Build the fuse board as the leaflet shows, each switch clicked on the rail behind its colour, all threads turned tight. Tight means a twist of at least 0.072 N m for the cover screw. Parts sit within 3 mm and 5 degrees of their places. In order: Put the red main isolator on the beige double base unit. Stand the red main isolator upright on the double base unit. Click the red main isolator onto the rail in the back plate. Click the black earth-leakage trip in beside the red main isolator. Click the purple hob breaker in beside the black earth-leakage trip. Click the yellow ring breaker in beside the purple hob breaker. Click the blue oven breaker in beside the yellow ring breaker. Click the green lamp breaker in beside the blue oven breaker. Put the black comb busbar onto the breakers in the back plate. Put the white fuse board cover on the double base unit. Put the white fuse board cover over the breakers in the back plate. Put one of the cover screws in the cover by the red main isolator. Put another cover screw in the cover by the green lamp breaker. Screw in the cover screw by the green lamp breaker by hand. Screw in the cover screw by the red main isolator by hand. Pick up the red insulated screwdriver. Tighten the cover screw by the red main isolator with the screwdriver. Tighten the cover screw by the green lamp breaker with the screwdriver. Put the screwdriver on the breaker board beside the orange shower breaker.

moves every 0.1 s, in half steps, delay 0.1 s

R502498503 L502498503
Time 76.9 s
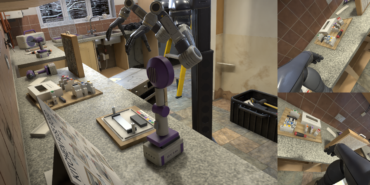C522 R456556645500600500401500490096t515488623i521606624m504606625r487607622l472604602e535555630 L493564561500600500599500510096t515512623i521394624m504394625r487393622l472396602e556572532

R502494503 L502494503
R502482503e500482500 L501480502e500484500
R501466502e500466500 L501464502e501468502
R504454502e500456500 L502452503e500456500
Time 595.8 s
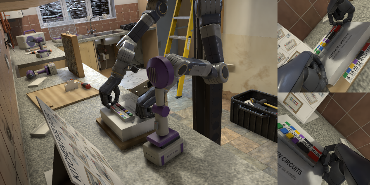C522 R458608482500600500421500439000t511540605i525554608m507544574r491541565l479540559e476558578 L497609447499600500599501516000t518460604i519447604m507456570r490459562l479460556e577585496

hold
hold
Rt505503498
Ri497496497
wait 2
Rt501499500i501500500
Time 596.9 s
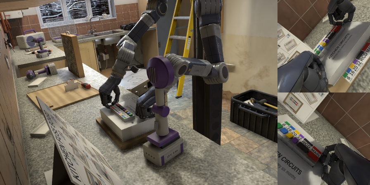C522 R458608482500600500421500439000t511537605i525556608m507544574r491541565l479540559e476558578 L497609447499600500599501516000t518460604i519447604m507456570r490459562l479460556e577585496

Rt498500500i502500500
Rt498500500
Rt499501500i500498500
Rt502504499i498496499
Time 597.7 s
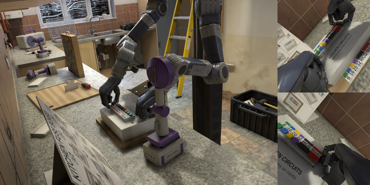C522 R458608482500600500421500439000t511539605i525553608m507544574r491541565l479540559e476558578 L497609447499600500599501516000t518460604i519447604m507456570r490459562l479460556e577585496

hold
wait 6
Rt500499500i501501500
Rt498497500i503503500
R503500501
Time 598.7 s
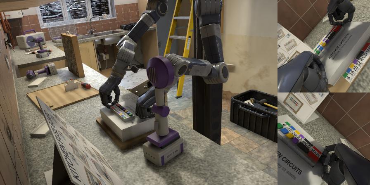C522 R458608482500600500421500439000t511539606i525554608m507544574r491541565l479540559e476558578 L497609447499600500599501516000t518460604i519447604m507456570r490459562l479460556e577585496

hold
Rt498499500
hold
Rt500501500i501500500
Rt502502499i500498499
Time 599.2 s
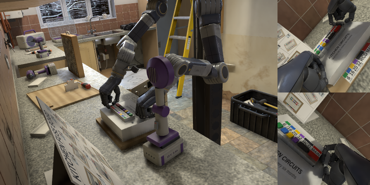C522 R458608482500600500421500439000t508536606i527556608m507544574r491541565l479540559e476558578 L497609447499600500599501516000t518460604i519447604m507456570r490459562l479460556e577585496

Rt504505499i497495499
Rt505507498i495493498
Rt505505499
hold
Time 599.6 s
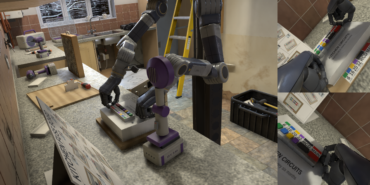C522 R458608482500600500420500439000t511539605i525554608m507544574r491541565l479540559e476558578 L497609447499600500599501516000t518460604i519447604m507456570r490459562l479460556e577585496

Ri498495497
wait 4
Rt505504498
hold
Rt503505498
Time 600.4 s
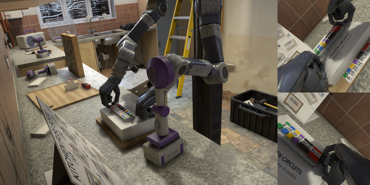C522 R458608482500600500421500439000t511539606i524554609m507544574r491541565l479540559e476558578 L497609447499600500599501516000t518460604i519447604m507456570r490459562l479460556e577585496

Rt501501499i500498498
Rt498498500i503501499
Rt497497500i503503499
Rt500496500i501504500
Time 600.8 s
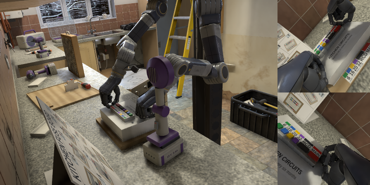C522 R458608482500600500421500439000t511539605i525554608m507544574r491541565l479540559e476558578 L497609447499600500599501516000t518460604i519447604m507456570r490459562l479460556e577585496

R502498499t504497499i498505500
Rt507497500i495504501
Rt507498500i494503500
Rt499500500i501500500
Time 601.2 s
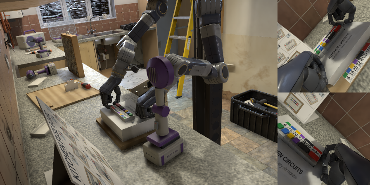C522 R458608482500600500421500439002t513535605i524559608m507544574r491541565l479540559e476558578 L497609447499600500599501516000t518460604i519447604m507456570r490459562l479460556e577585496

Rt500499501i499501500r500500501l500500501
Rt502498501i497501500l500499501
Rt503498501
hold
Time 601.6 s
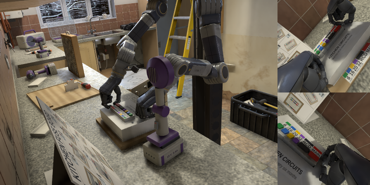C522 R458608482500600500421500439004t516533606i521561608m507544574r491541566l478539559e476558577 L497609447499600500599501516000t518460604i519447604m507456570r490459562l479460556e577585496

R501502502
Ri499501500
hold
R500500500
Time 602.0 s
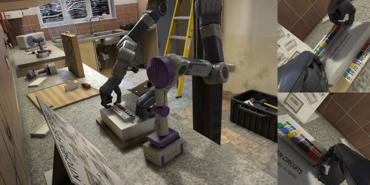C522 R458608482500600500421500439005t517532606i518561608m507544574r491541566l478539560e476558578 L497609447499600500599501516000t518460604i519447604m507456570r490459562l479460556e577585496

hold
Rt500503500i500497500
Rt500505500i500495500
Ri501495500
Ri501495500
Rt500496500i501495500
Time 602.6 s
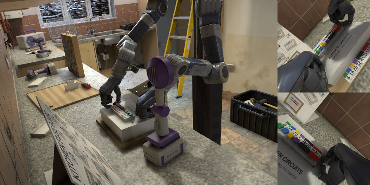C522 R458608482500600500421500439000t517536606i518558608m507544574r491541566l478539560e476558577 L497609447499600500599501516000t518460604i519447604m507456570r490459562l479460556e577585496

Rt500497499i500499499
Rt500500499i500498498m499500499r499500499l501500499
Rt500503499i500497498m500500497r499500497l501500497
hold
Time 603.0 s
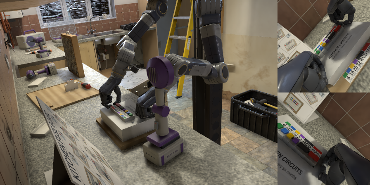C522 R458608482500600500421500439000t517535606i519556607m506544573r490541565l479539559e476558577 L497609447499600500599501516000t518460604i519447604m507456570r490459562l479460556e577585496

Rt501503499i501496499m500500497r500500497l501500497
Rm500500497r500500497l501500497
Ri501496498m500500497
Rt500503499m500500497r500500497l500501498
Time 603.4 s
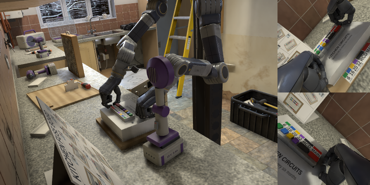C522 R458608482500600500421500439000t518536606i519555608m507544569r490540561l479539555e476558577 L497609447499600500599501516000t518460604i519447604m507456570r490459562l479460556e577585496

Ri500495498m500500497l500501498
Rm500500497r500501497
Rm500500497l500501498
Rm500501498r500501498
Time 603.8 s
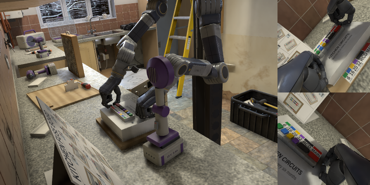C522 R458608482500600500421500439000t517536606i519555608m507544565r490541558l479540553e476558577 L497609447499600500599501516000t518460604i519447604m507456570r490459562l479460556e577585496

Rm500501498
hold
Rr500501499l500501499
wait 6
Ri500498499m500500501r500500501l500500501
Rt500498500i500504500m500500502r500499502
Rt499497500i501505500m500500503r500499503l500499502
Rt497497500i504503500l501499502
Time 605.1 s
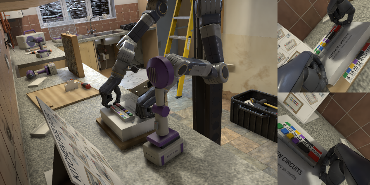C522 R458608482500600500421500439000t517536606i519556608m507545564r490542557l478542552e476558577 L497609447499600500599501516000t518460604i519447604m507456570r490459562l479460556e577585496

Rt493500500i507500500m500500502r500500502
Rt491502500i507497500m500500502l501500502
Rt493503500i504496500r500500502
Rt499504500i501495500m500500502l500500501
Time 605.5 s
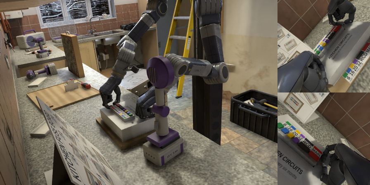C522 R458608482500600500421500439001t511535606i525558608m507545567r490541560l479541554e476558578 L497609447499600500599501516000t518460604i519447604m507456570r490459562l479460556e577585496

Rt503506499i497493499
Rt506507498i495492497
Rt505504499i496494498l500500501
Rr500500501
